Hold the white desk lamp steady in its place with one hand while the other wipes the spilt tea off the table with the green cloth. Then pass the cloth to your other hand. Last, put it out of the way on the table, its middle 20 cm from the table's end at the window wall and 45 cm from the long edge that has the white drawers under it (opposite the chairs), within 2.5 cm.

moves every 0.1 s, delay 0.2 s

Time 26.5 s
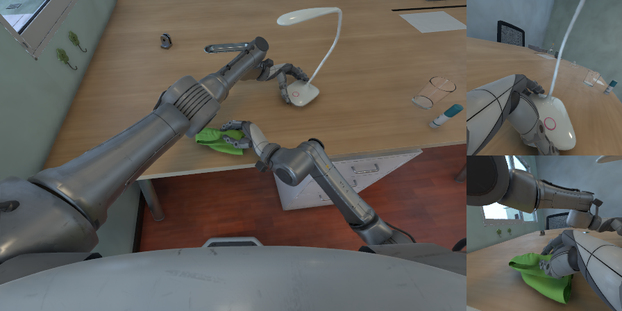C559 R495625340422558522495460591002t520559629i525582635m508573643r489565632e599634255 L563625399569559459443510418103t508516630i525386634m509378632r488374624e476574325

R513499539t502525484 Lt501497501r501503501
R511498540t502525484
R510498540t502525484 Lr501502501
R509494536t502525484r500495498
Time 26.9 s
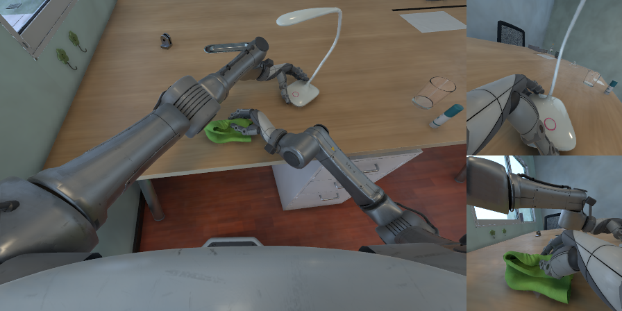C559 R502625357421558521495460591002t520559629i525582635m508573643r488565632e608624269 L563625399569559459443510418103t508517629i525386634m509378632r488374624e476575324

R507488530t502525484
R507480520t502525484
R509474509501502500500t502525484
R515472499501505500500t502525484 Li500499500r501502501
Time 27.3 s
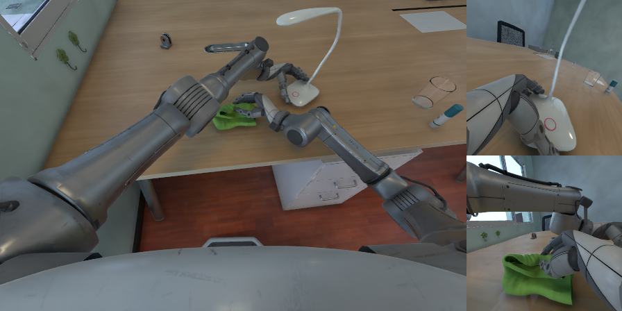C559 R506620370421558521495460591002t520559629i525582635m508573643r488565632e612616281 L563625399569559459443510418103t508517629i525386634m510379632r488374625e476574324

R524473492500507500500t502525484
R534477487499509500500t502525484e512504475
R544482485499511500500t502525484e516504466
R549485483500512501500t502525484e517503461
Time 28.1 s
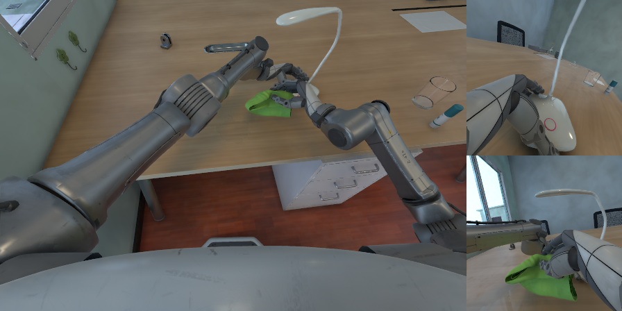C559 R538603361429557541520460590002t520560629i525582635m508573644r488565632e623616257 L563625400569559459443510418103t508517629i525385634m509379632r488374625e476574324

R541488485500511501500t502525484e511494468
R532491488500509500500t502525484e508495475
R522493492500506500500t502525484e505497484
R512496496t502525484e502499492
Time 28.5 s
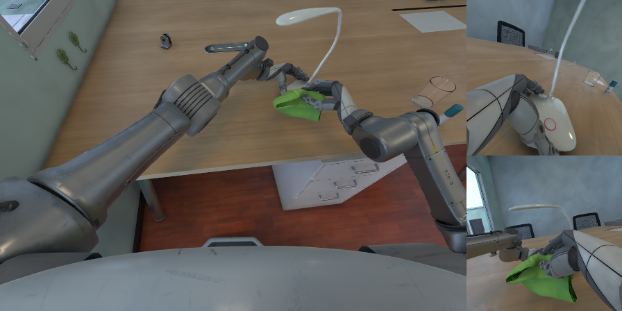C559 R555599356435557551533461586002t520560629i525582635m508573644r488565632e627615246 L563625400569559459443510418103t508517629i525385634m509379632r488374625e476574324

R504498498500502500500t502525484e500500497
Rt502525484e499500500
Rt502525484
Rt502525484
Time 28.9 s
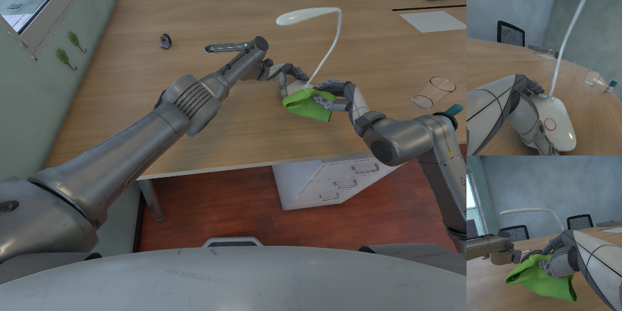C559 R559598354437557553537461585002t520560629i525582635m508573644r488565632e628613241 L563625400569559459443510418103t508517629i525385634m509379632r488374625e476574324

Rt502525484
Rt502525484
Rt502525484 Lt500498501m498503501
Rt502525484 Lt500499500m500501500r500501500
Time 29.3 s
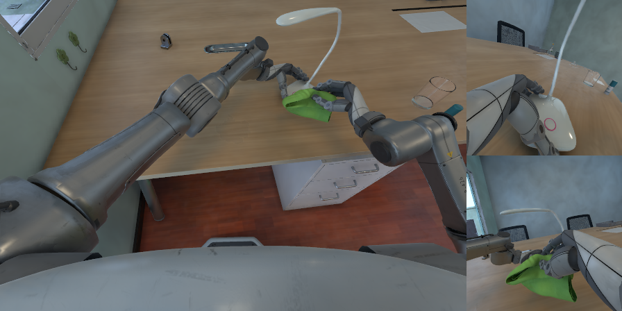C559 R559598354437557553537461585002t520560629i525582635m508573644r488565632e628613241 L563625400569559459443510418103t508517629i525385634m509379632r488374625e476574324

Rt502525484 Lt500501500i500499500m500499500r500499500
Rt502525484 Lt500501499i500499499m499499499r500499499
Rt502525484 Lt500501499i500498499m499499499r500498499
Rt502525484 Lt500502499m499498499r500498498
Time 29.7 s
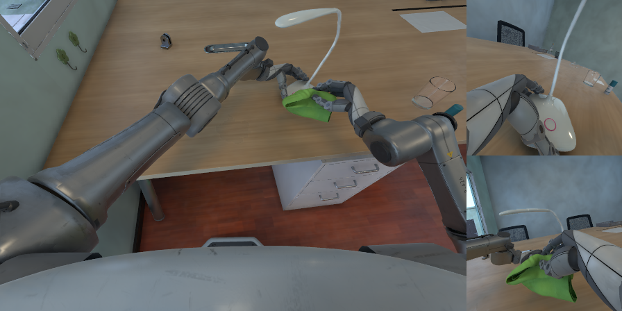C559 R559598354437557553537461585002t520560629i525582635m508573644r488565632e628613241 L563625399569559459443509418103t508518629i525384633m511378631r488373624e476574324

Rt502525484 Lt499505498i500495497m499495497r500495496
Rt502525484 Lt499509497i500490493m497492494r501494494
Rt502525484 Lt499510495i500487490m496490491r501493493
Rt502525484 Lt499510493i500487490m495489489r501493493
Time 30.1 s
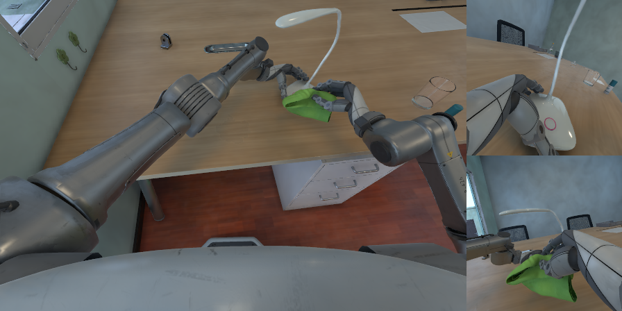C559 R559598354437557553537461585002t521560629i525582635m508573644r488565632e628613241 L563625399569559458443509418103t507523627i525379630m510373628r488369620e476574324

Rt502525484 Lt499511491i500488490m498491491r500492492
Rt502525484 Li500492493r500493493
Rt502525484 Li500495496r500496496
Rt502525484 Lt500501498r500499500
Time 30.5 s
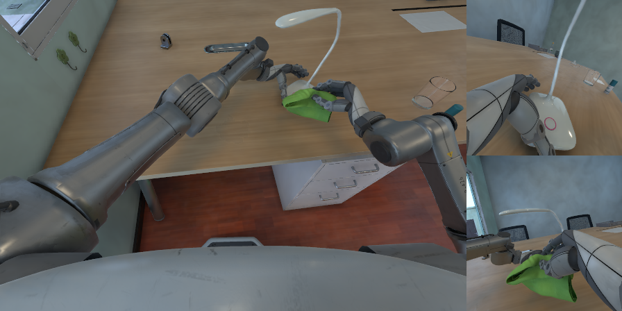C559 R559598354437557553537461585002t521560629i525582635m508573644r488565632e628613241 L563625399569559458443508418103t506536618i525364617m506362616r488359611e477574324

Rt502525484 Lr500502502
Rt502525484 Lr500503503
Rt502525484
Rt502525484
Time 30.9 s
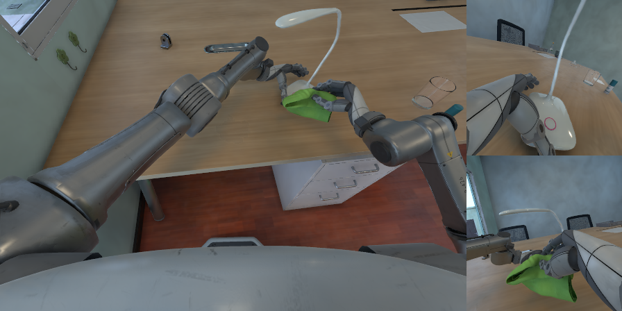C559 R559598354437557553537461585002t521560629i525582635m508573644r488565632e628613241 L563625399569559458443508418103t506537616i525362616m506361616r489360611e477574324

Rt502525485
Rt502525485
Rt502525485 L498497497
Rt502525484r501493497 L498495497
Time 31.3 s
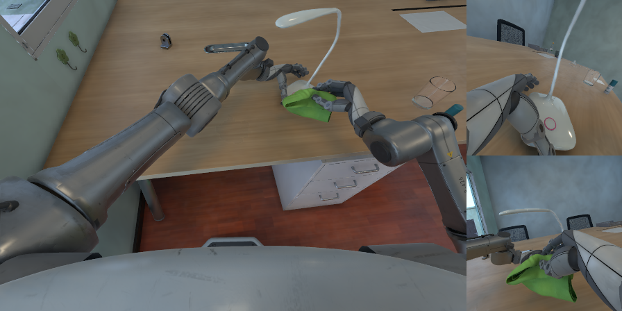C559 R559598354437557553537461585002t521560629i525582635m508574644r488565632e628613241 L563625399569559458443508418103t506537616i525362616m506361616r489361612e477574324

Rt502525484 L496491499e494505502
Rt502525484 L492486502e485509503
Rt502525484 L487480504e476509507
R499499499t502525484 L481475507e473500510
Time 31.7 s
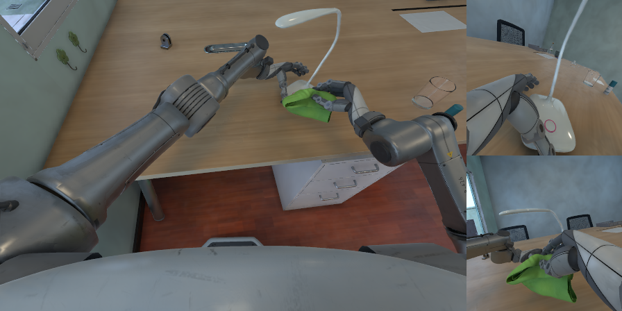C559 R559598354437557553537461585002t521560629i525582635m508574644r489564632e628614241 L562623400569559458443508418103t506537616i525362616m506361616r489361612e475574325

Rt502525484 L476473509
Rt502525484 L473473512
Rt502525484 L476477510
Rt502525484 L482483507
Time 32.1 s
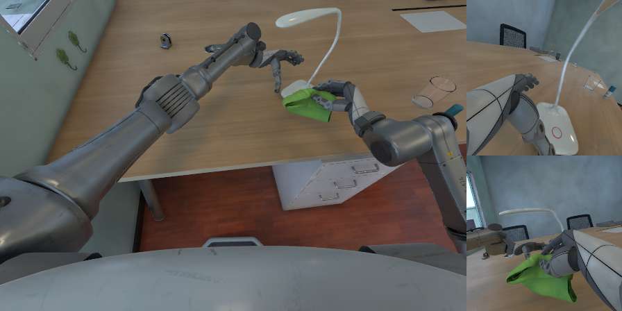C559 R559598354437557553537461585002t521560629i525582635m508574644r489564632e629613241 L553612405569560458443508418103t506537616i525362616m506361616r489361612e462574329

Rt502525484 L488490503
Rt502525484
Rt502525484 L498498498
Rt502525484
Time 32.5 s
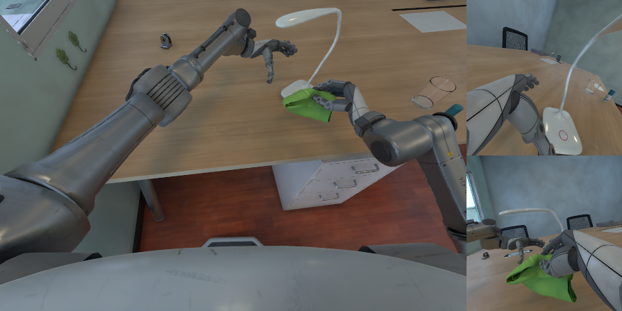C559 R559598354437557553537461585002t521560629i525582635m508574644r489564632e629613241 L548608408569559458443508418103t506537616i525362616m506361616r489361612e460572330

Rt502525484
Rt502525484
Rt502525484
Rt502525484
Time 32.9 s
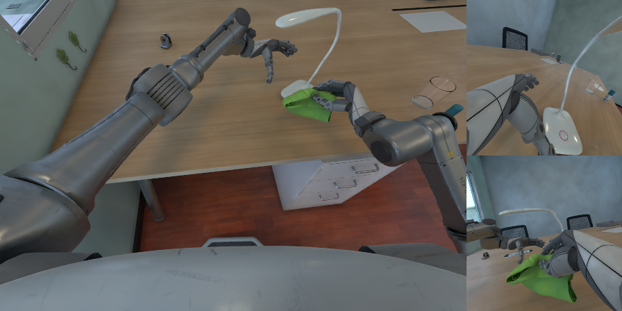C559 R559598354437557553537461585002t521560629i525582635m508574644r489564632e629613241 L548608408569559458443508418103t506537616i525362616m506361616r489361612e460572330

Rt502525484
Rt502525484 Lt500499500i500502501r500501501
Rt502525484 L496497494500501499500t500495503i500505504m500504504r500504504
Rt502525484 L493496489501503498500t500495505i500506505m500505505r500505505
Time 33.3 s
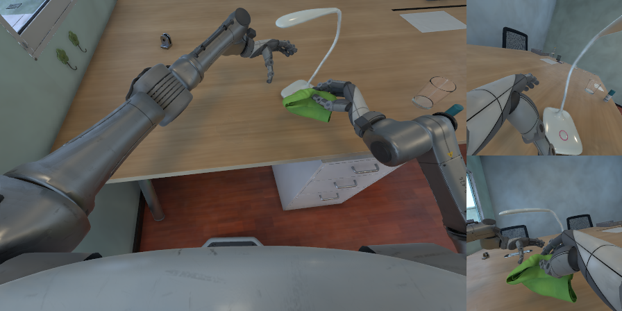C559 R559598354437557553537461585002t521560629i525582635m508574644r489564632e629613241 L548608408569559458443508418103t506536617i525362616m506361616r489361613e460572330

Rt502525484 L486494481501504497500t500496506m500505505r500505505
Rt502525484 L481491471501505495500t500496505i500505504m500505504r500506505
Rt502525484 L477488461501505495500t501495504i500504504m500506505r500506505e447534489
Rt502525484 L476486453502504496500t501495502i500504504m500505504r500506504e444532485
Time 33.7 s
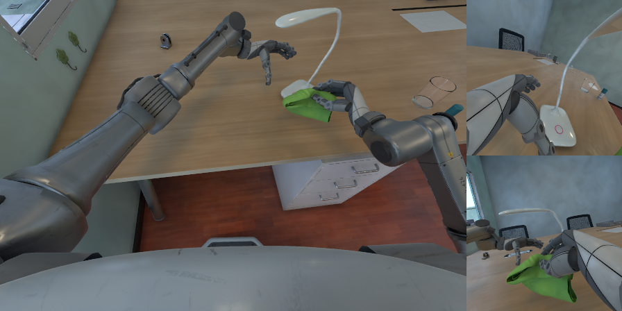C559 R559598354437557553537461585002t521560629i525582635m508574644r489564632e628613241 L544606403569558456440511421103t506531623i525368621m506366621r489366618e452578330

Rt502525484 L478486449502503497500i500505504m500505504r500506504e447528481
Rt502525484 L481486449502500498500i500506505m500505504r500506504
Rt502525484 L489489454502499499500i500506504m500505504r500505503
Rt502525484 L499494460501499500500i500507504m500506503r500505503
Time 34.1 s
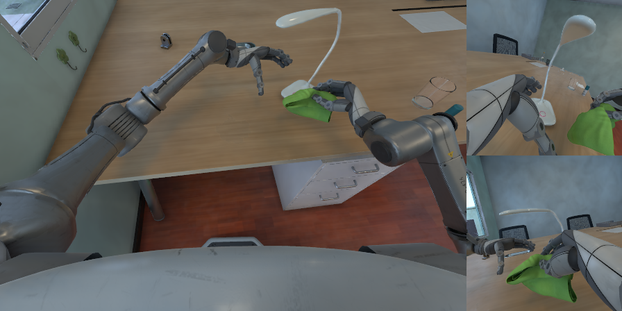C559 R560598354437557553537461585002t521560629i525582635m508574644r489564632e629613241 L534600381570557456438517423103t507525626i525374627m506373627r489375624e423595321

Rt502525484 L510501469i500508504m500506503r500505503
Rt502525484 L517507477500500500500m500505503r500504503
Rt502525484 L521511482t500497500i500505503m501504503r500504503
Rt502525484 L522511485t501495502i500504503m501504503r500505503
